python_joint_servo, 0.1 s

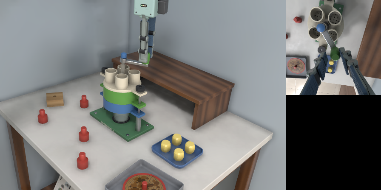R joints -5 38 -16 66 10 77 53, 621 -44 268, 0 0 -100, 90 44 0, 34. Torso joints 328. Base. Camera -9 -680 607, 62 63 -48, 73 -68 6
arm.servo_j([-0.086, 0.665, -0.282, 1.160, 0.177, 1.344, 0.931])
arm.gripper.move(0.034)
torso.move(0.328)
base.move(0.000, 0.000, 0.000)

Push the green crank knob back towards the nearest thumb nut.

arm.servo_j([-0.087, 0.602, -0.289, 1.267, 0.166, 1.303, 0.912])
